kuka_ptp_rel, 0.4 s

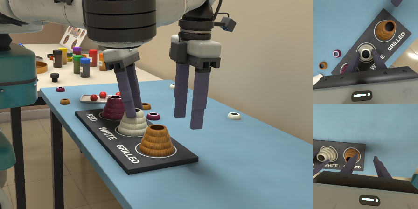R joints 72 86 -66 120 92 -96 46, 349 -400 113, -1 0 -100, -21 -98 0, 64. L joints 80 -12 -86 90 68 -87 51, 349 -192 70, 17 -20 -97, -77 -64 0, 48. Torso joints 380. Camera -146 -954 361, 57 77 -29, 81 -58 5

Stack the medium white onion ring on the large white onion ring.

R: PTP_REL {A1 -0.13, A2 0.02, A3 -0.07, A4 0.01, A5 -0.10, A6 0.18, A7 0.47}
R: GRIP(56.6)
L: PTP_REL {A1 0.06, A2 -0.30, A3 0.02, A4 -0.57, A5 0.33, A6 -0.30, A7 -0.28}
L: GRIP(63.5)
